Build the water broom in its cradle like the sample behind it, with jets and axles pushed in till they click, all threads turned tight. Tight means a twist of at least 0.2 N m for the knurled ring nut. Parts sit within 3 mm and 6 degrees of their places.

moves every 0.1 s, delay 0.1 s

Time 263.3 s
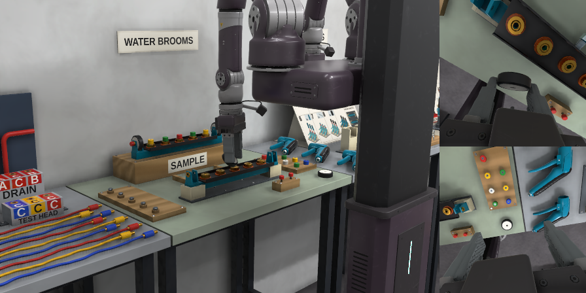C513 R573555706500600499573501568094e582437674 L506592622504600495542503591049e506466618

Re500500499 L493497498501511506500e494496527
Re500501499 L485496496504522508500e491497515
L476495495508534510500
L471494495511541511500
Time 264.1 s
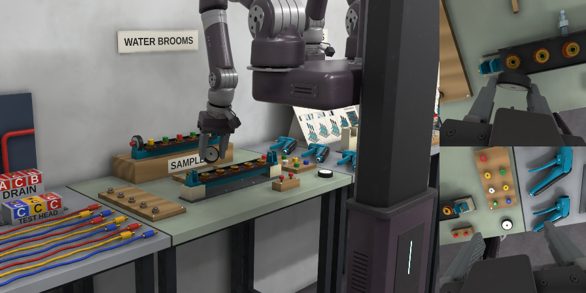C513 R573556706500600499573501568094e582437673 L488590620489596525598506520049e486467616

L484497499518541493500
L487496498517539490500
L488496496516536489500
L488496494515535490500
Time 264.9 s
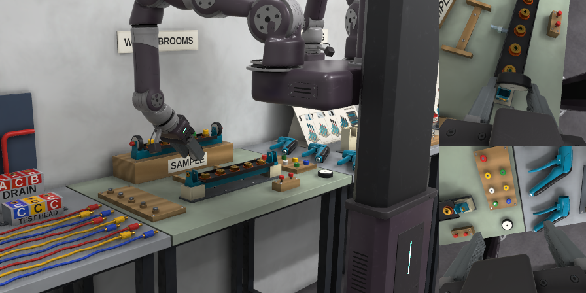C513 R573555706500600499573501568094e582437673 L476590617549575545571496429049e456479587

L499504498
hold
hold
hold
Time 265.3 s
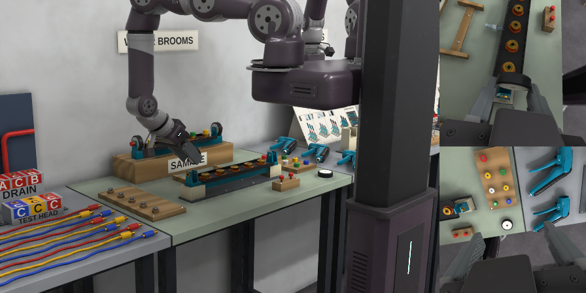C513 R573555706500600499573501568094e582437673 L476591617550574544569496427049e456481587

hold
hold
L501500500
L502500501
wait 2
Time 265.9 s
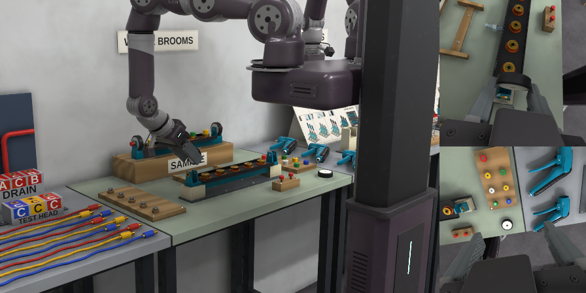C513 R573555706500600499573501568094e582437673 L476591618551574544568496427049e456481587

hold
L500500499
L499501499
L498503499
L497504499
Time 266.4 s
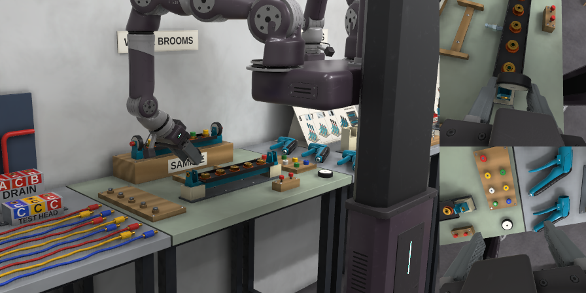C513 R573555706500600499573501568094e582437673 L476592618550574544569496427049e456482587

L497504499
L497504500
L498504500
L499504499
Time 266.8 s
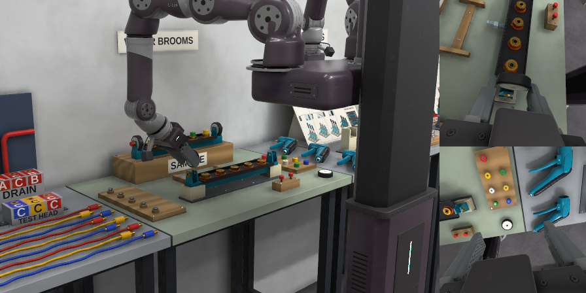C513 R573555706500600499573501568094e582437673 L474594618551574544568496427049e455484587

L499504499
L500504499
L501504499
L501505499
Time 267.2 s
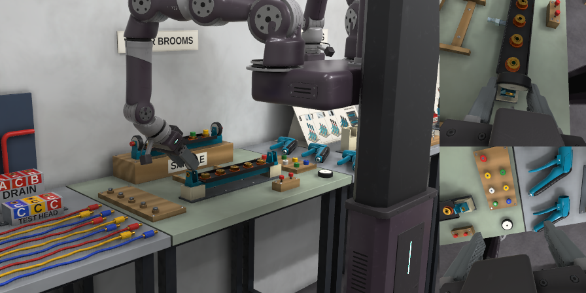C513 R573555706500600499573501568094e582437673 L474596618551574544568496427049e455486587

L500505500
L500505500
L501504499
L501504499
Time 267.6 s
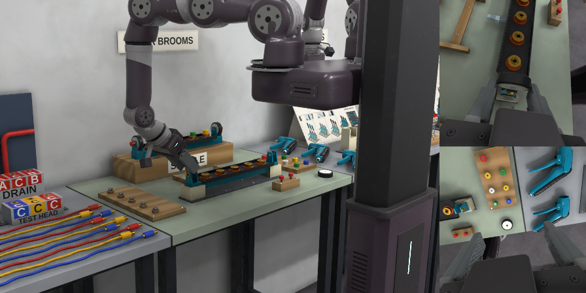C513 R573555706500600499573501568094e582437673 L474599618551574544568496427049e455488587

L501505499
L501505500
L501505500
L501504499
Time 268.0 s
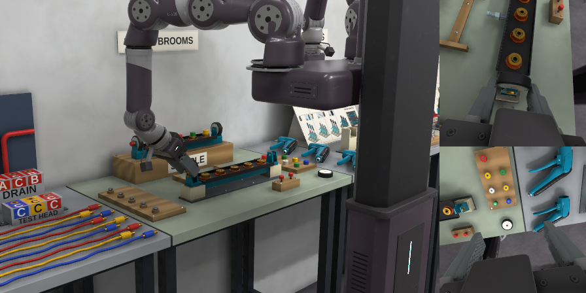C513 R573555706500600499573501568094e582437673 L474601618551574544569496427049e455491587

L500504499
L500505499
L501505499
L501505499
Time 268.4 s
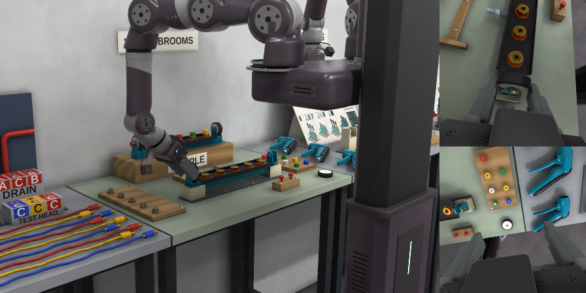C513 R573555706500600499573501568094e582437673 L474603618551574544568496427049e454493587

L501504500
L500504500
L500504499
hold
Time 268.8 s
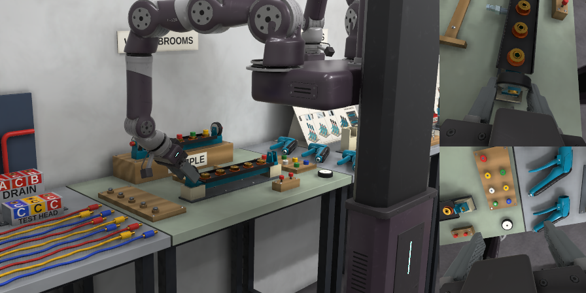C513 R573555706500600499573501568094e582437673 L474605618551574544568496427049e454495587

hold
L500500500
hold
hold
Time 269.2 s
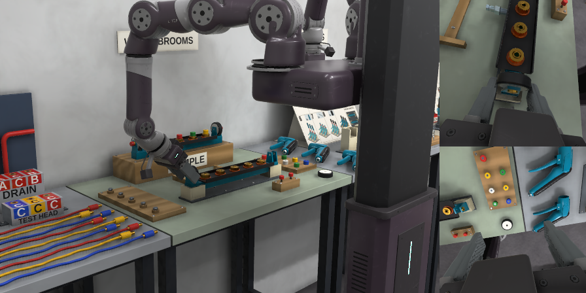C513 R573556706500600499573501568094e582437673 L474605618551574544568496427049e454495587

hold
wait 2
L500499499500500500500
hold
hold
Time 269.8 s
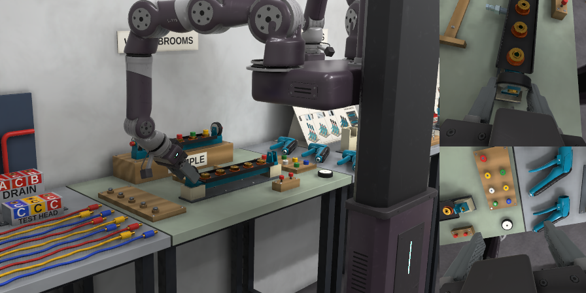C513 R573555706500600499573501568094e582437673 L474605618551574544568496427049e454495587

L501499500
L501499500500500500513
hold
hold
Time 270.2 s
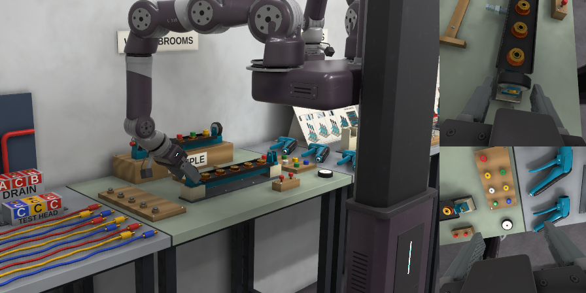C513 R573555706500600499573501568094e582437673 L474605618551574544568496427062e454495587

hold
L500497498
L497490496
L494481494
L490468491
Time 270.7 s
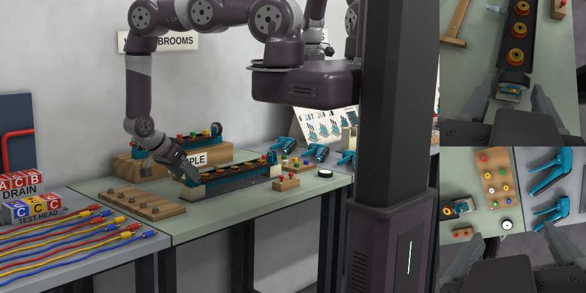C513 R573555706500600499573501568094e582437673 L473602617551574544568496427062e454491586

L491460490498497499500
L502462494492490494500
L516469501486481488500
L528479509480474482500
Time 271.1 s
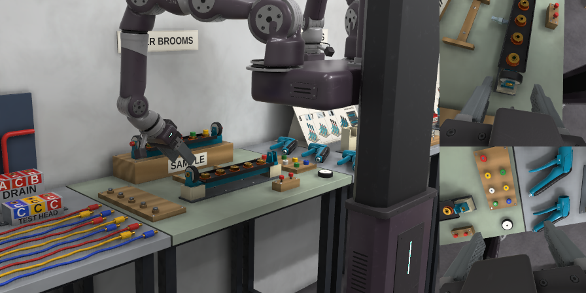C513 R573555705500600499573501568094e582437673 L472588614550575544575487435062e456476584

L535486514477470480500
L539489516476469479500
L540490516476468479500
L539490516476468479500
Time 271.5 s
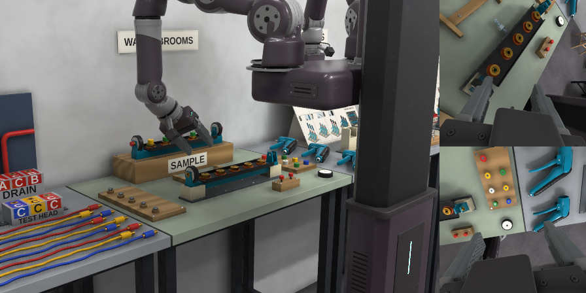C513 R573556706500600499573501568094e582437673 L486582620552574542585451482062e462470593

L539491515477468479500
L539494515477468479500
L539498515476468479465
L540502516477468478500
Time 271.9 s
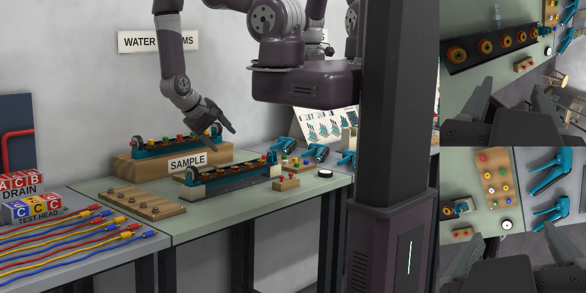C513 R573555706500600499573501568094e582437673 L502579627554573542562432540062e471469604

L540506516478468478500
L540510516478468478500
L540513516477468478500
L540516516478468478500
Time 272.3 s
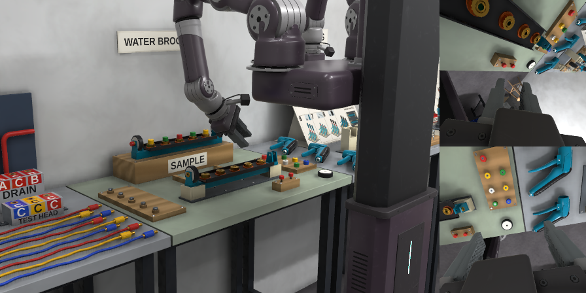C513 R573555706500600499573501568094e582437673 L519582634556570544512441580027e482475617

L539517516478468478500
L539518516478467478500
L538518516478468478500
L534519514480470480500
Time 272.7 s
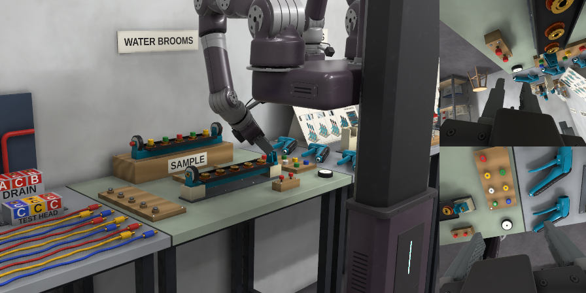C513 R573556706500600499573501568094e582437673 L536590641556568548457474587027e499486629

L527519510483475484500
L516518505491486491500
L507516502
L502509500500499499500
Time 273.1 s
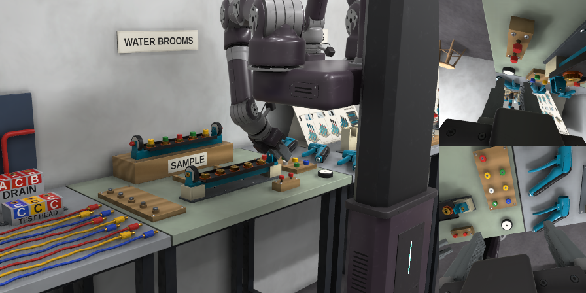C513 R573556706500600499573501568094e582437673 L546598645554567550432500573027e509494633

hold
hold
hold
L499506497
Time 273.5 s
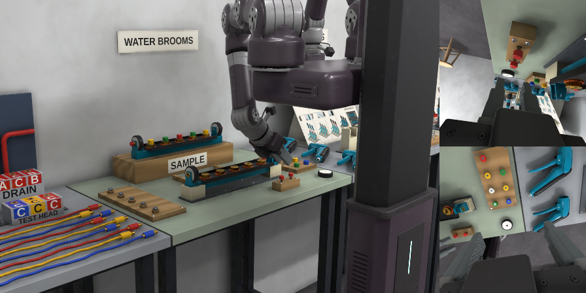C513 R573556706500600499573501568094e582437673 L546599646554567551431501573027e510495633

L497512495
L496516494
L497517495
L499516497
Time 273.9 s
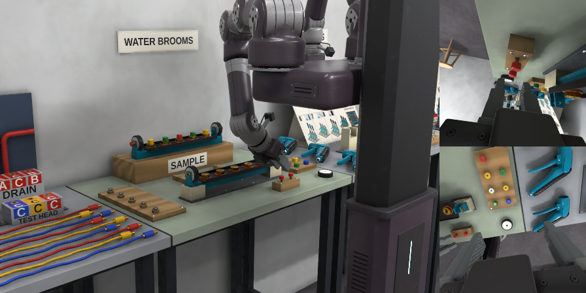C513 R573556706500600499573501568094e582437673 L545606644554567551431501573027e508501632

L500513498
L500507498
L500502498
hold
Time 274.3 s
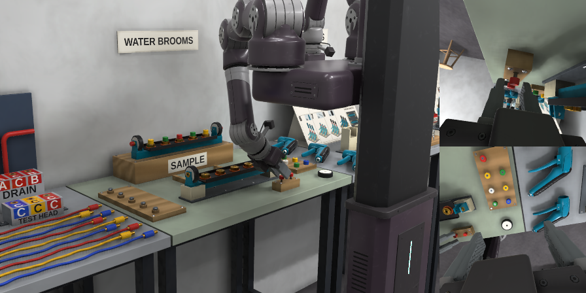C513 R573556706500600499573501568094e582437673 L545609644554567551431501573027e508505632

L500499499501500500473
hold
hold
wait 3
L500491499
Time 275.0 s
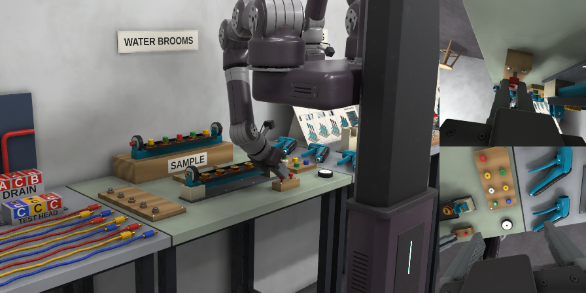C513 R573556706500600499573501568094e582437673 L545609644554567551431500573013e508505632

L500482499
L500475499
L499471498500501501500
L493467496504506504500
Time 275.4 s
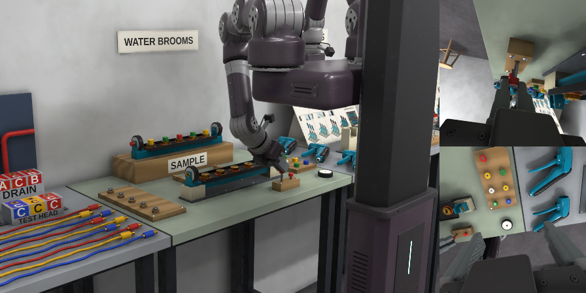C513 R573556706500600499573501568094e582437673 L545602644554567551431500573013e508496632

L485467492509512508500
L473477487516520515500
L463487482521528521500
L458493479524532524500
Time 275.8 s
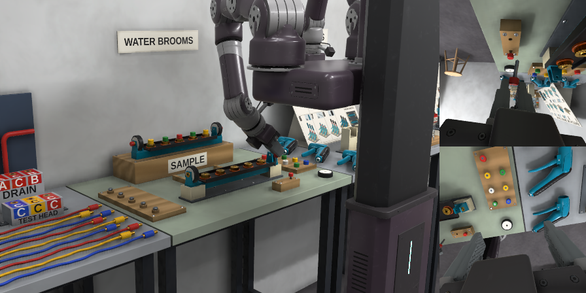C513 R573556706500600499573501568094e582437673 L536591640554568550450477584013e494486626

L457495478525533524500
L457496478525534525500
L457496478524533525500
L457497478524533525500
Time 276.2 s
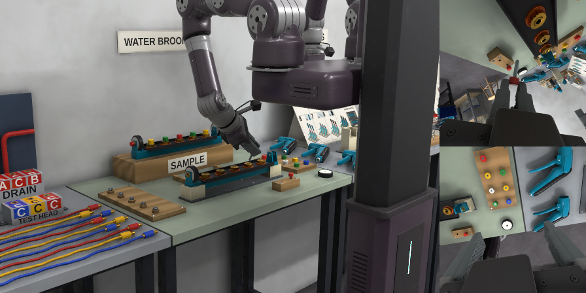C513 R573556706500600499573501568094e582437673 L518588631554569548506439579013e475481612

L457498479525533525500
L457499479525534525500
L458500478524534524500
L457501478524534524500
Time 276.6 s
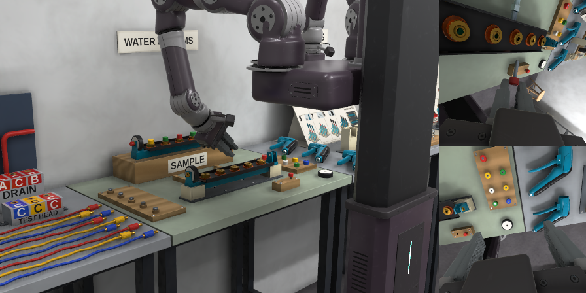C513 R573555706500600499573501568094e582437673 L500588623553571547560430539013e463479597

L457501478524535524500
L457502478524535524500
L457503478524535524500
L457504478524535523500
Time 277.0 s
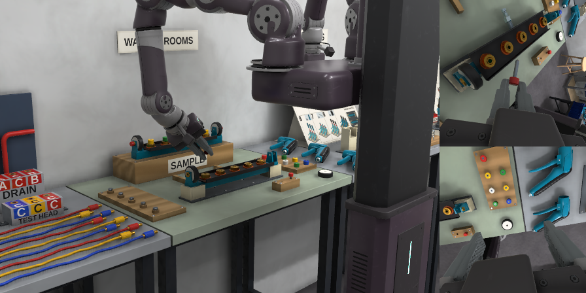C513 R573555706500600499573501568094e582437673 L482588614552572546585452479013e456478584

L459505479523534523500
L465511482520529520500
L475518486515522516500
L485521492509513510500
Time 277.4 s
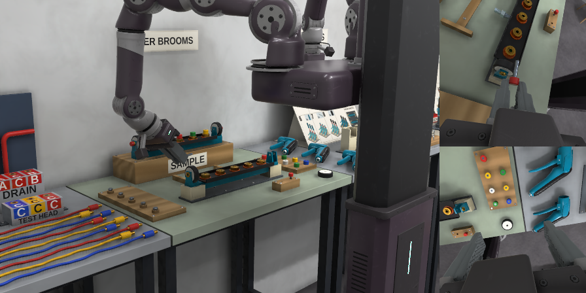C513 R573555705500600499573501568094e582437673 L466591607551574544574489433013e452484576

L493520496503505504500
L498512498
L500504499
hold
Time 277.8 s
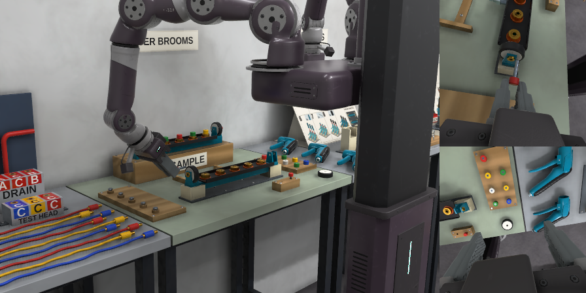C513 R573555706500600499573501568094e582437673 L463598605550575544569496427013e451489575

hold
hold
L500501500
L500503501
L500505501
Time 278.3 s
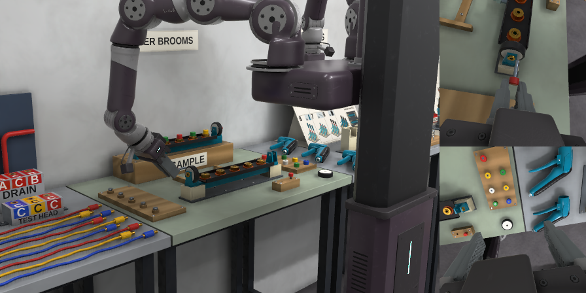C513 R573555706500600499573501568094e582437673 L463599605550575544569496427013e451490575

L500505501
L500505501
L500505501
L499504501
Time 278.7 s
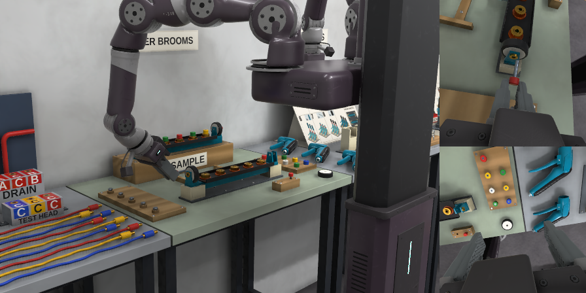C513 R573555706500600499573501568094e582437673 L463601606550575544569496427013e451493576

L499504500
L500505500
L501505501
L502503502
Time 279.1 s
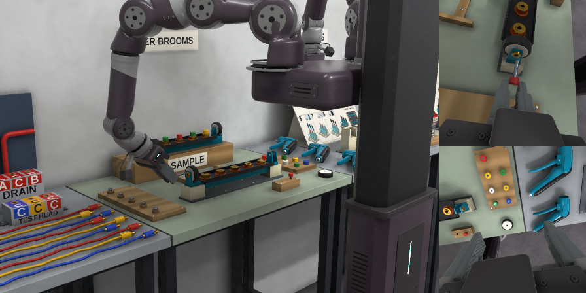C513 R573555706500600499573501568094e582437673 L462604606550574544569496427013e451495576

L503502503
L504501503
L504500503
L505499503
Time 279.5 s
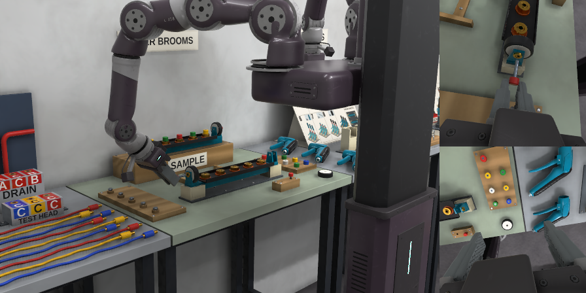C513 R573555706500600499573501568094e582437673 L463605608550575544569496427013e452496577

L505499504
L505499504
L504499503
L505499503
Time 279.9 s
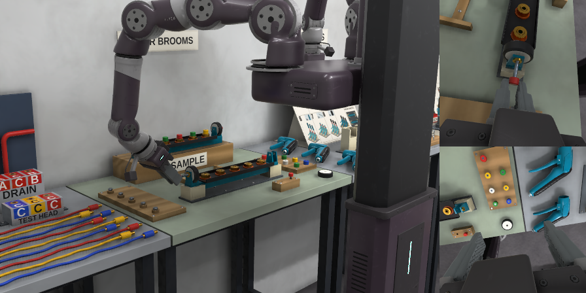C513 R573555706500600499573501568094e582437673 L465605610550575544569496427013e452495579

L505499503
L505499503
L506498504
L508498505
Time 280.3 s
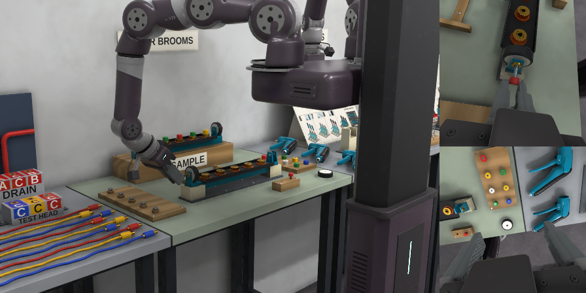C513 R573555705500600499573500568094e582437673 L466605611550575543569496427013e453494580

L509499506
L511499507
L503499501500500500500
hold
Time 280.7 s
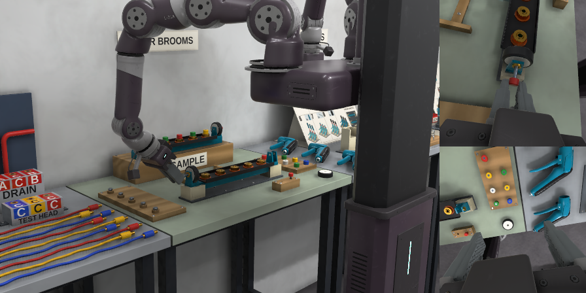C513 R572555705500600499573500568094e582437673 L467604611549575543569497427014e453494581

hold
hold
L502499500501500499500
hold
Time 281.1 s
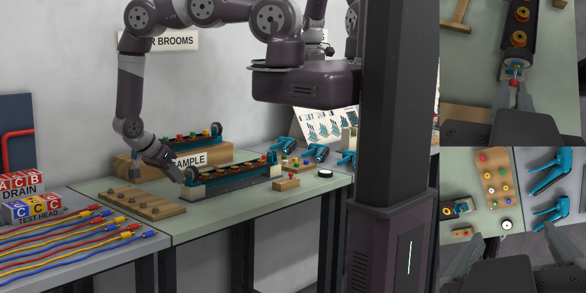C513 R573555706500600499573501568094e582437673 L467604611549576543568497427013e453494581

hold
hold
L503500500
L505500501501499499500
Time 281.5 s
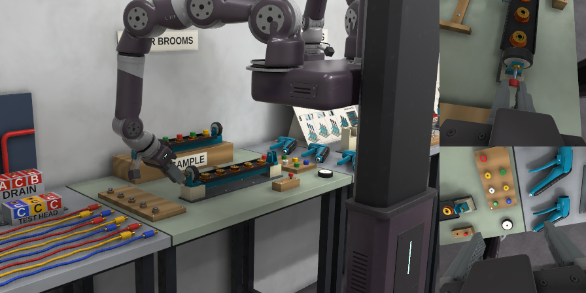C513 R573555706500600499573501568094e582437673 L467604611550575543568497427013e453494581

L506500502
L507500503500500499500
L509500505
L510500506
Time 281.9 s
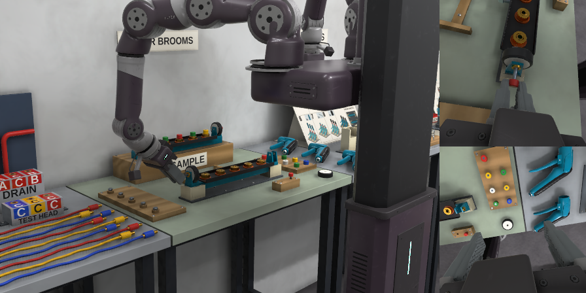C513 R573555705500600499573500568094e582437673 L467605611550575544569497428013e453494581

L512500507
L512499508
L508499506
L507499504
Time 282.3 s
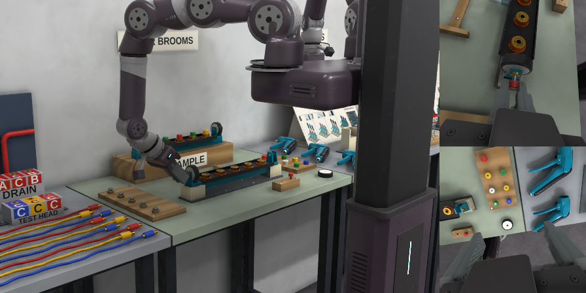C513 R573556706500600499573501568094e582437673 L470605614550575544569496427013e454494583

L506500503
L507500504
L509500506
L511500507
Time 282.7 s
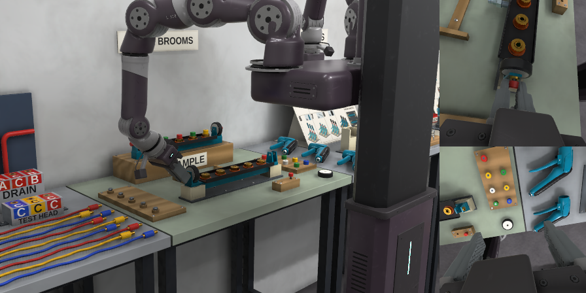C513 R572555705500600499573500568094e582437673 L470605614550575544569496428013e454494584

L502499501500500500500
L503499500
hold
hold
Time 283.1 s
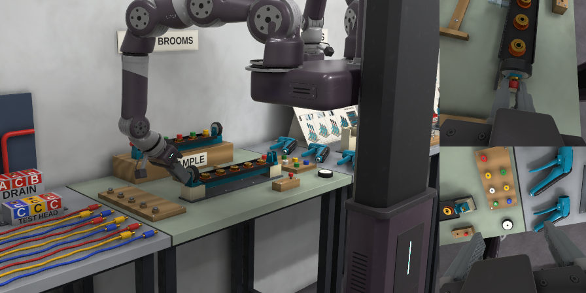C513 R573556706500600499573501568094e582437673 L470605614549575543569497427013e454494584

hold
hold
L501499500500500500500
hold
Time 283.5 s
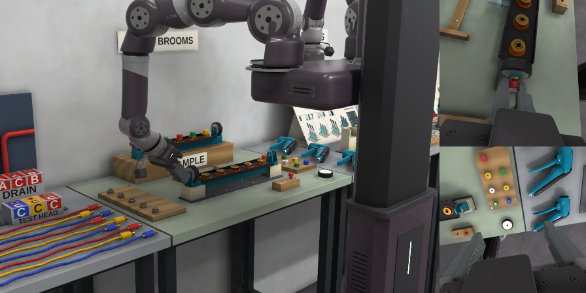C513 R573555705500600499573500568094e582437673 L470605614550575543569497427013e454494584

hold
hold
hold
hold
hold
